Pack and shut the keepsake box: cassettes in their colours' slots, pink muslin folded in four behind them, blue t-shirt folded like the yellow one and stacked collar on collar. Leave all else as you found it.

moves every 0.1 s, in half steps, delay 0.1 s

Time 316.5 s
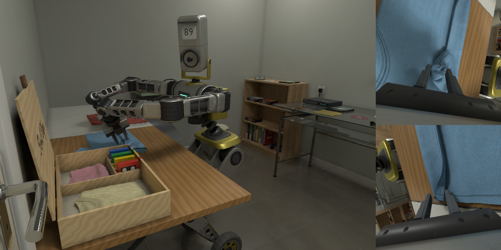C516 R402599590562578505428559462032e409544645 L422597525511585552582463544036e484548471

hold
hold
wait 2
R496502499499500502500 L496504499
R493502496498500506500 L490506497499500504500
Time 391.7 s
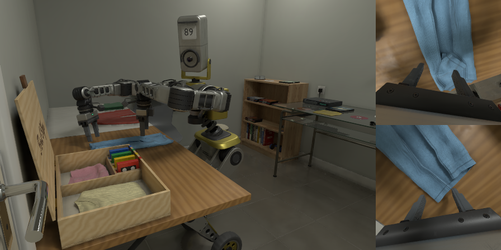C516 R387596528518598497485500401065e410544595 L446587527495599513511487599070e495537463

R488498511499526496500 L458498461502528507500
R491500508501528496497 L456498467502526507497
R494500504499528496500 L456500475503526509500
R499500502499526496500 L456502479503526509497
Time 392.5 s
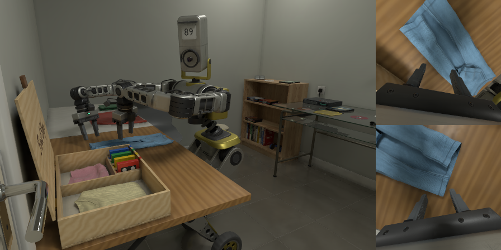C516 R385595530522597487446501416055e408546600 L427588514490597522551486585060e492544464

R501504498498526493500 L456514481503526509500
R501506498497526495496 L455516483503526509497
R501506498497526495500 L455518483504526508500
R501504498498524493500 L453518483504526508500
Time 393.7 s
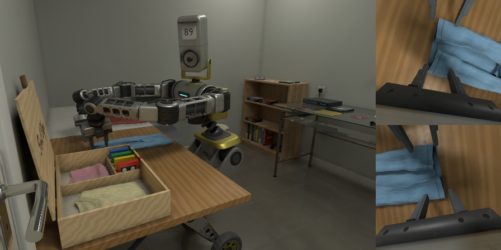C516 R385599529524593473413508451048e406549607 L401598505490593535587491549048e478552478

R499500502500504500497 L494504498499502502497
R500500500500500500497
hold
hold
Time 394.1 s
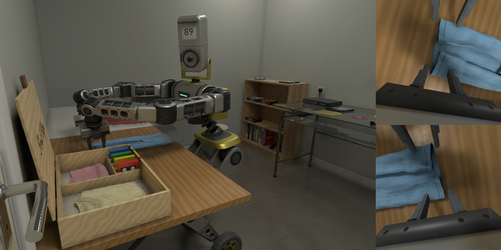C516 R385599529524593472412508453045e406549608 L400599504490593535588492547045e477552479

hold
hold
R503502499 L500502500502500501500
R504506499498500499500 L499506502
R505512497 L499510502502500501500
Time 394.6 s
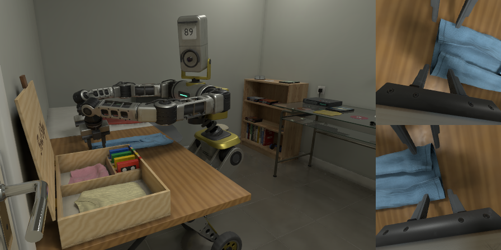C516 R385599529524593472412508453045e406549608 L400600504489593536588492547045e478552478

R503514497496502499500 L499512502
R506514496 L499512502501500503500
R505512497496500499500 L499512502
R503510497 L499510502502500501500
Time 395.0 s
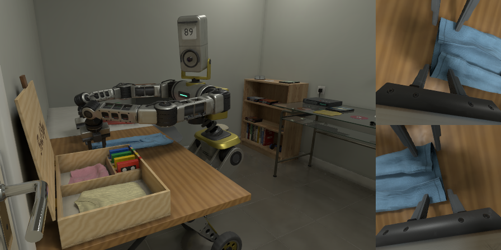C516 R386602528524592470412508453045e406551609 L400602505488592537588492547045e478554478

R503508499498500499500 L499508502502502501500
hold
L500502500
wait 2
R500502500
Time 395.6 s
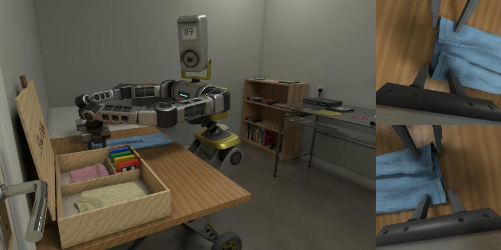C516 R387603528525592469412508453045e406552609 L400603505488592538588492546045e478555478

R500504500 L500504500
R500504500 L500508500
R500504500 L500510500
R500504500 L500510500
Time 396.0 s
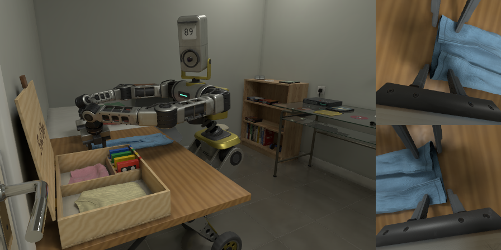C516 R387604528525592469412508453045e406552609 L400604505488592538588492546045e478555478

R500506500 L502512501
R500506500
R500508500
L500512500501500498500
hold
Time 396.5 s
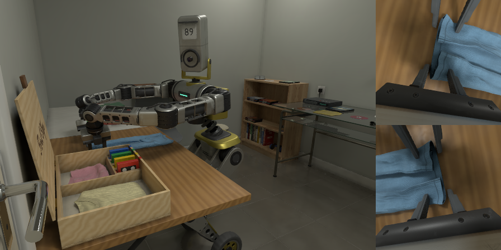C516 R387604528524592469412507453045e406553609 L400604505487592538588493546045e478556478

hold
R500510500 L502514501
hold
L500512500
R500508500
hold
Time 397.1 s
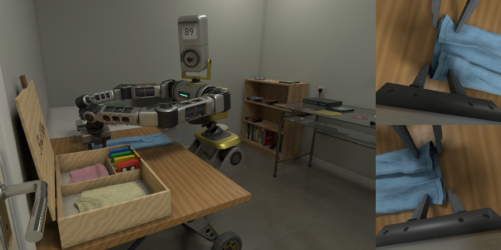C516 R387604528524592469412507453045e406553610 L400604505487592538588493547045e478556478

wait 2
R500510500
L502514501
hold
R502510501501500498497 L502514501501500498497
L504512501
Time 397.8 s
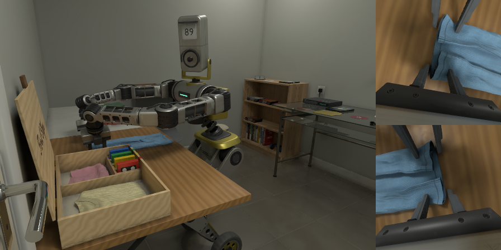C516 R387604528524592468412507453042e406553610 L400604505487591538588493547043e479556478

R503510503503500499495 L506512502499500496495
R505510504 L508514502
R505510504501500498495 L507514504501500498494
R507510504
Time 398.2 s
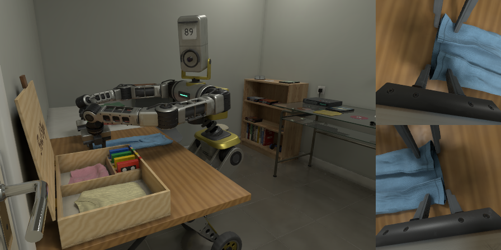C516 R387604528525592468412508453033e406553610 L401604505487591538588493547032e479556477

R506510502502498501496 L506514502499500497497
R506510502502498501500 L507514504
R504510501502500501496 L505514504499500497496
R506512502 L506514502
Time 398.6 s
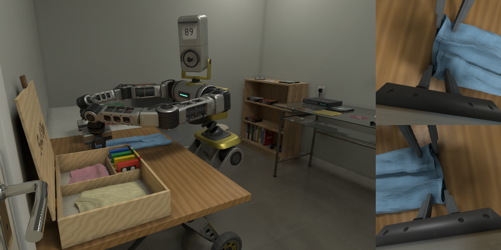C516 R388604529525592469412508453025e406553611 L401604506488592538588492547025e479556476

R506512502500500500496 L504516501500500500496
R505512504 L506516502
R503512503501500498496 L506516502498500499495
R505512504 L506514502
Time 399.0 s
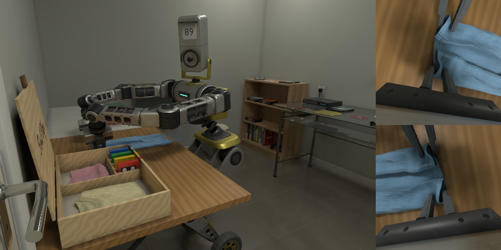C516 R389604529525591468412508453017e406553612 L402604506487592538588493547016e480556475

R504512501502500501496 L504516501499500497496
R505512504 L506516502
R503512503502498501496 L506516502500502500496
R505512504 L506514502
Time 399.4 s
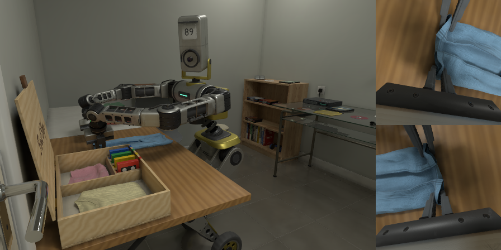C516 R390604530525592468412507453009e405553613 L403604507487591539588493547010e481556475

R505512504502500501495 L506514502499500497495
R507512504503500499495 L509516505499500497495
R507512504 L508514502
L506514502
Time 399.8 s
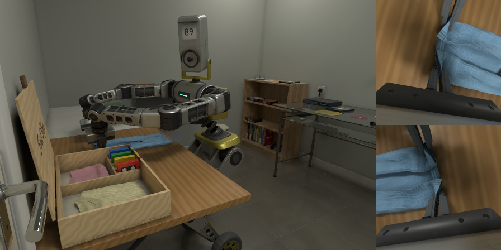C516 R391604530525592469412508453006e405553614 L404604507487591538588493547006e482556474

R503512503500500500500
hold
hold
hold
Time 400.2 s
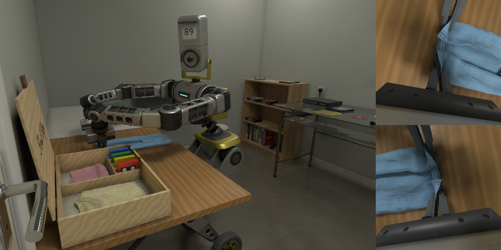C516 R391604530525591468412507453006e405553614 L404604507487591538588493547006e482556474

R502504501 L504508501499500497500
R502496501501500503500 L504500501498500499500
R504482501 L506486502497500501500
R506470502498500506500 L508472502497500503500
R508464502496500507500 L508464502496500505500
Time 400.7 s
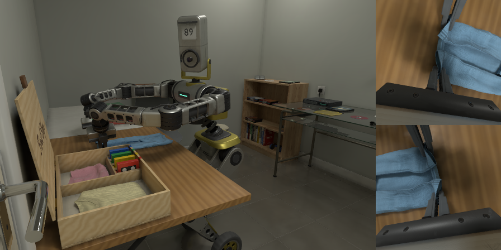C516 R392599531522592467412504453005e405551616 L405600508485592536588495547006e483555472

R510464503496500507500 L508464502496500507500
R512464502495500509500 L511466504494500511500
R516466501494498513500 L516466503494500513500
R518470502494498513500 L520468502494500513500
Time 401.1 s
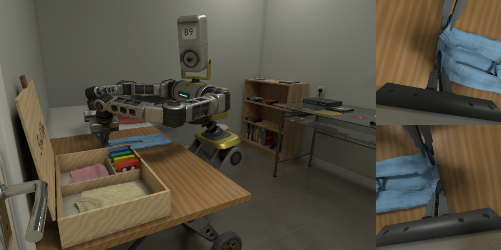C516 R395592531516592464412496453005e405547620 L408593508479592533588503547006e487551468

R521472501492500512500 L520474502494502513500
R521476501492500512500 L519478500494502513500
R518480502494500513500 L518480502494500513500
R518484504494500513500 L518482502492500512500
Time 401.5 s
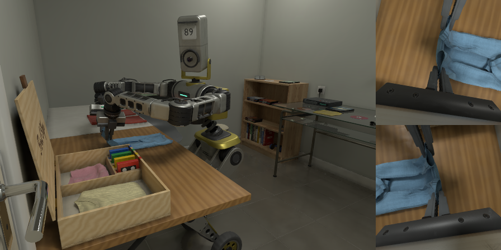C516 R400586531505591458413484453005e405544625 L413587509469591528587516546006e493549463

R518486504494500513500 L518486502494500513500
R514490502495500509500 L512490502495500509500
R509496499496500505500 L508494501496500505500
R504498499
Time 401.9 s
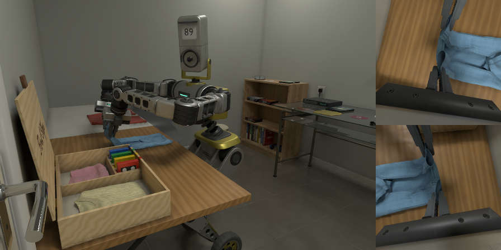C516 R402585532500589455414477454005e406543628 L415585509463590525586523545006e497548461

L502502501499500502500
R500500500
hold
hold
B495500500
